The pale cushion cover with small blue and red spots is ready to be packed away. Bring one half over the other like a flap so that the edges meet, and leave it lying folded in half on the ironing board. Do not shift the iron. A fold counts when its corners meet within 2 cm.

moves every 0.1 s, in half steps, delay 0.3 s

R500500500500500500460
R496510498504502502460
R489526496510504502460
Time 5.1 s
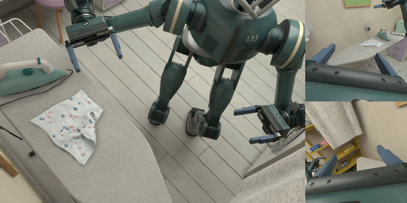C561 R490672369537508408408518464110e482734452 L605706344402507480483533593110e681765389

R481542495518506503460
R476554493522508505460
R474564493525512505460
R470574491531514506460
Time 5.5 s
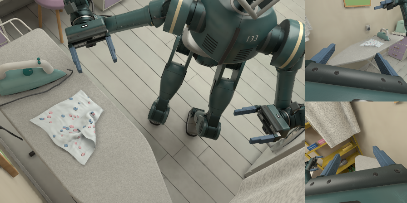C561 R489676368535513407407519467084e482734453 L605706344402507480483533593110e681765388

R467580491533514506460
R466582489533512506460
R466584489535512508460
R466584489535514508465
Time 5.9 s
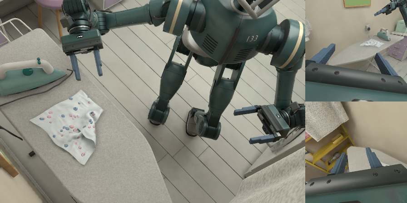C561 R483691367527533410404521479048e481733458 L605706344402507480483533593110e681765389

R467584491535514508500
R468584490535514508500e491476505
R467584488535514508500
R467584488533514506500
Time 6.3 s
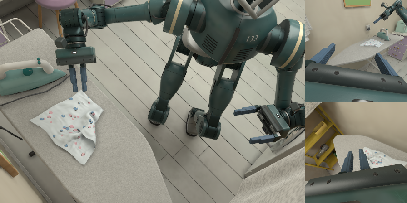C561 R475709364516556419402519494012e480729462 L605706344402507480483533593110e681765389

R470584491533514506500
R471584490533514509500
R474580490532514507500
R478574489529512507500
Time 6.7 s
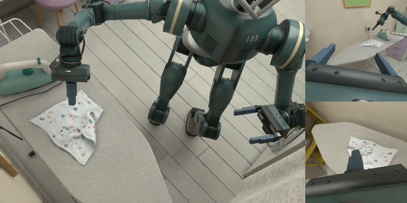C561 R468727362505576435401514508000e478723463 L605706344402507480483533593110e681765388

R482566491525510505500
R487556490522508505500
R491546492518508503500
R495534494513506503500
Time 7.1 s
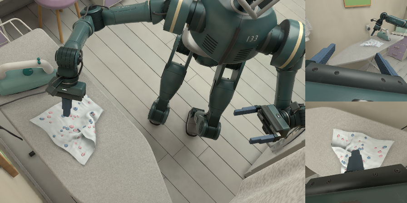C561 R463744360496589455402505520000e477723455 L605706344402508480483533593110e681765388

R497522497507504502500
hold
hold
hold
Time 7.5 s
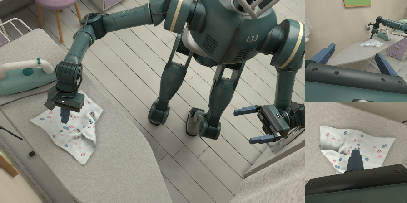C561 R461753359492594466403500525000e479726448 L605706344402508480483533593110e681765388

hold
R499512506
R498524510
R496536514
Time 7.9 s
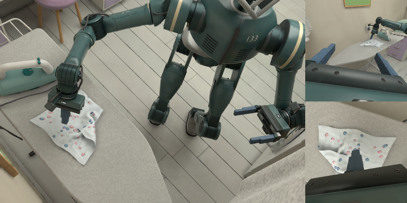C561 R461754359491594467403500525000e479726447 L605706344402507480483533593110e681765388

R496542514
R499542511e504514517
R499534508
R499524506
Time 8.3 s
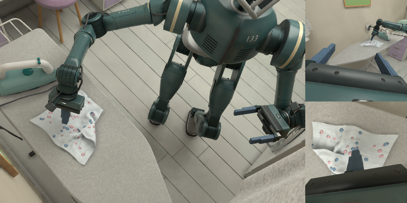C561 R461760361491594467403500526000e479727450 L605706344402507480483533593110e681765388

R498514501
R498512501503500500500
hold
hold
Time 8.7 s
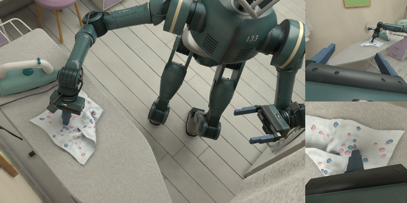C561 R461765362491594466403500525000e480729453 L605706344402507480483533593110e681765389

R503504500
R508498501
R517496499
R526496497
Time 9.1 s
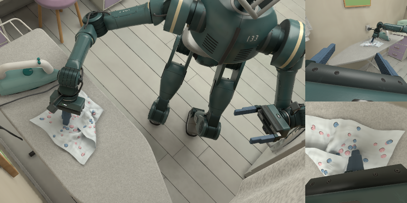C561 R461765362491594466403500525000e480729453 L605706344402507480483533593110e681765389

R536500496
R543502496
R552500494
R556498493
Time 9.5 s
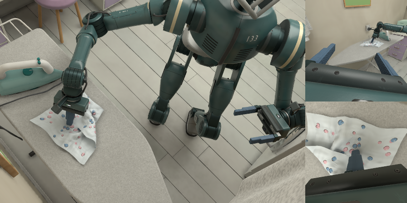C561 R465765362491594467403500525000e480729453 L605706344402507480483533593110e681765389

R561500492
R556500493
R536500496
hold
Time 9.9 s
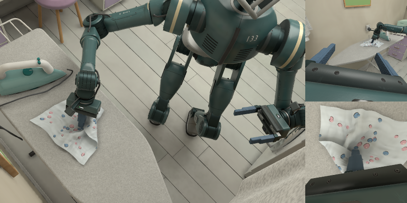C561 R476765361491594467403500525000e480731452 L605706344402507480483533593110e681765388

hold
hold
R514500499
R530500496
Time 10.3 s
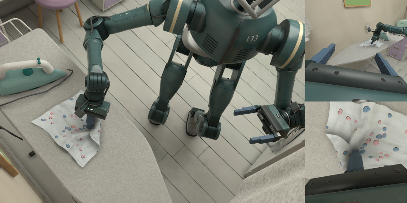C561 R482765360491594467403500525000e481732450 L605706344402507480483533593110e681765389

R545500495
R552500494
R556500493
R557500494
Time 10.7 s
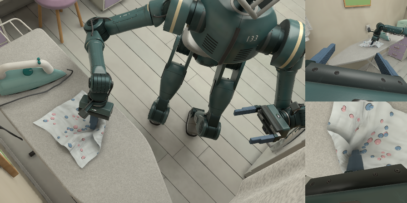C561 R487765359491594467403500525000e482733450 L605706344402507480483533593110e681765389

R555498494
R549498494
R529500497
hold
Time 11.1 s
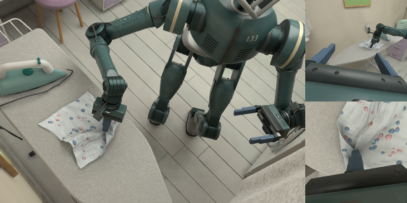C561 R499765358491594467403500525000e484736445 L605706344402508480483533593110e681765389

R500500500
hold
hold
R506498501
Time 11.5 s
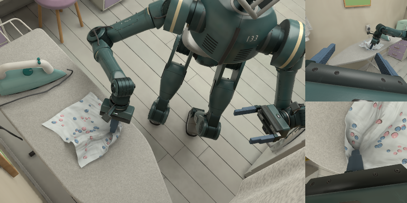C561 R504765357491594467403500525000e485738442 L605706344402507480483533593110e681765389

R513494500
R523494499
R533496499
R544498500e515518480
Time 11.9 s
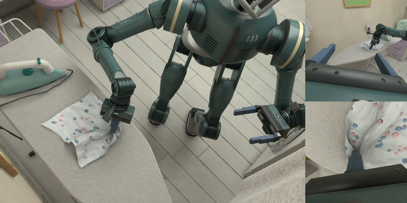C561 R505764357491594467403500525000e485738442 L605706344402507480483533593110e681765389

R550500501
R551498499
R548496499e511500476
R541488500e499486477
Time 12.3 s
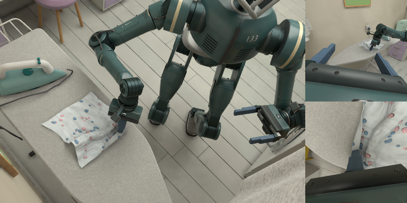C561 R513763357491594467403500525000e487740439 L605706344402507480483533593110e681765388

R529474497500500500520e493472475
R507452489e486456473
R485436479502500499536e480442472
R467448465e487456477
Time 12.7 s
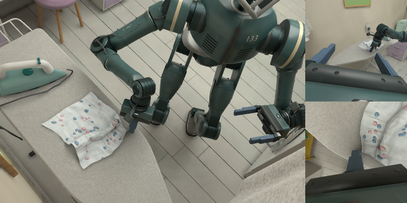C561 R522761357491594467403500525000e489740433 L605706344402507480483533593110e681765389

R459468459e496476483
R472484472
hold
R500500500498500501500
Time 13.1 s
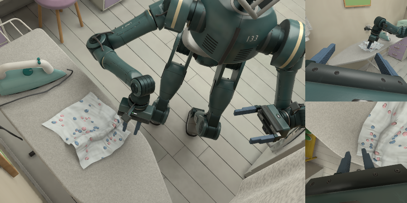C561 R518751351491594468403500526035e486730428 L605706344402507480483533593110e681765389

hold
R497502500500498500540
R489502493500484500540
R480504488500470500540
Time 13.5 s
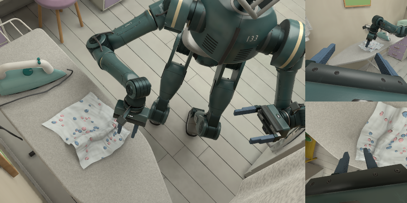C561 R516749349491594467403500525039e487729426 L605706344402507480483533593110e681765389

R472508484500464500540
R466512481500464500540
R464516481497464500540
R464520481497462500532
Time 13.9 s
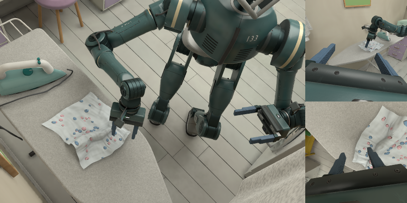C561 R513750347496594466401500511064e486728428 L605706344402507480483533593110e681765389

R468526483500462500500
R473530483501464502500
R479534486498464501500
R482536491498464501500
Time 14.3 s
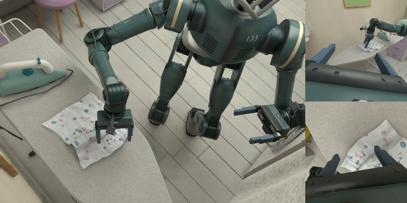C561 R505754343506594466401500483100e484727430 L605706344402507480483533593110e681765389

R488536495500462500500
R495530497500462500500
R499522498500464500500
R499516498500466500500
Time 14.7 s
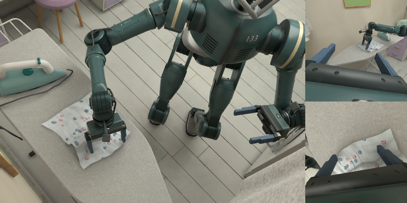C561 R500762341515594469410500457110e484728430 L605706344402508480483533593110e681765389

R500508500498478501500
R498506501
R497506503501500502500
hold
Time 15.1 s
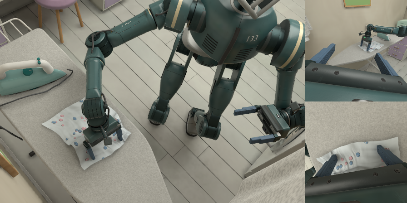C561 R500765340523594474424500435110e485729428 L605706344402507480483533593110e681765389

R500506500
R505506493
R512504483
R520504471
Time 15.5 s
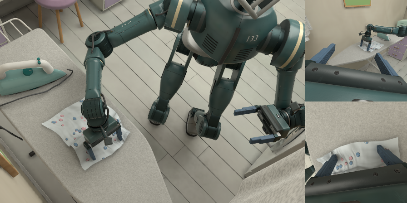C561 R500765340524594474425500434110e486729428 L605706344402507480483533593110e681765389

R525504464
R525504464
R526504466
R523504468
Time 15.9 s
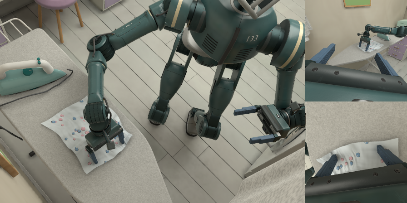C561 R503765336523594475425501434110e487729424 L605706344402507480483533593110e681765389

R518504475
R511504486
hold
hold
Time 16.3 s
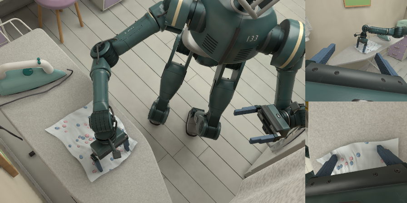C561 R508766330523594475425501434110e491729418 L605706344402507480483533593110e681765389

hold
R500492497
R500478500498502501490
R495464512494508499460
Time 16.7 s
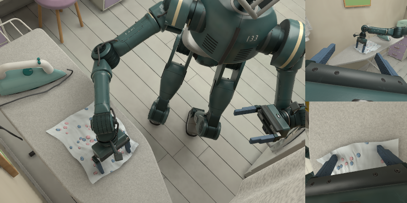C561 R508766328523594475425500434110e492729416 L605706344402507480483533593110e681765389

R484458528489516496460
R476460546485520494460
R471464560484524493463
R467470576482528491500
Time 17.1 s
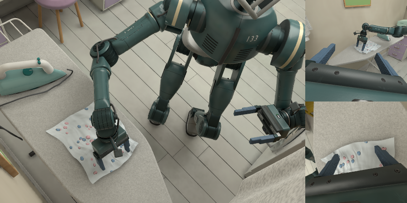C561 R508760330522593471423499437093e491728417 L605706344402507480483533593110e681765389

R466476588480530491500
R465484593480530491500
R465488590481528492500
R469494579482524494500
